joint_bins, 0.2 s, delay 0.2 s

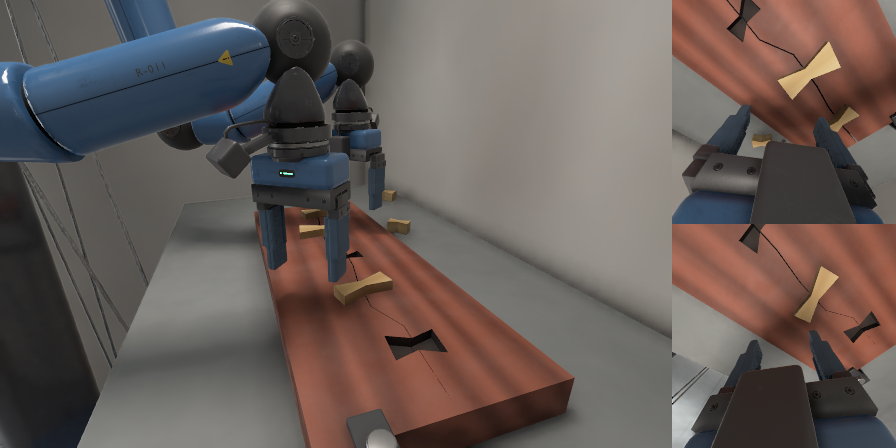R joints -35 21 83 0 -105 -53, 477 60 55, 0 0 -100, 100 -4 0, 69. L joints 16 4 107 0 -112 -124, 438 321 59, 0 0 -100, -95 30 0, 92. Torso joints 755. Base. Camera 651 -248 228, -38 86 -34, 92 39 -3

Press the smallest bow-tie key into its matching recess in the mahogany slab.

144 111 153 128 120 112 187 138 143 101 127 140 130 179 128 128 128 128
